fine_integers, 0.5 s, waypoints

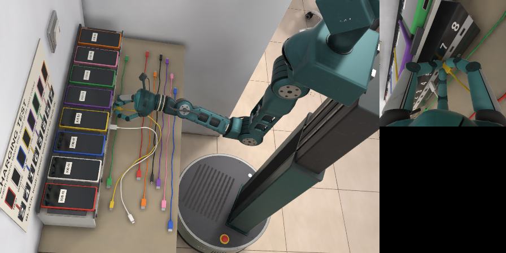R 560 137 69, 80 28 -53, -50 -19 -85, 11, tips 0 -9 149, 14 8 151, -14 8 151. Base. Camera 205 733 1228, 7 -49 -87, -89 -41 17
56043,13732,6899,-18255,12694,-7131,1121,0,-942,14868,1402,809,15133,-1395,806,15132,0,0,0

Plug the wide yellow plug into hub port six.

56176,13773,6826,-18254,12701,-7131,2194,0,-2062,15398,1661,901,15303,-1678,911,15322,-11,1,-3
